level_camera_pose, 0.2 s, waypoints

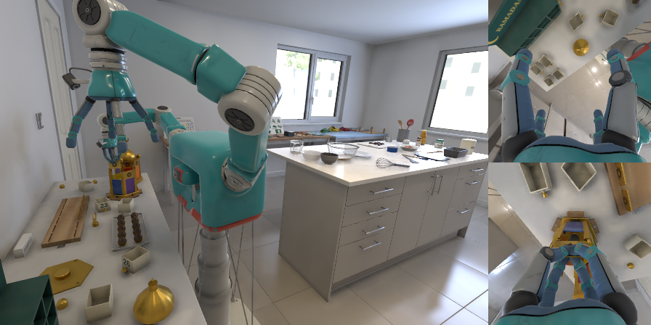R -671 362 1238, 11 99 0, -67 7 74, 1, tips 0 -6 123, 7 0 122, 0 8 123, -8 0 123. L -246 93 471, 0 100 0, -55 0 83, 126, tips 0 73 123, 73 0 123, 0 -73 123, -73 0 123. Base. Camera 577, 1 27 96, 100 -4 0
R332591559511599500433507574001t500500500i500500500m500500500r500500500 L438523368500600500445500583126t500500500i500500500m500500500r500500500 B500500500

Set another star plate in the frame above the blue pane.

R332592560511599500433508574000t500523483i472498477m500471477r529498477
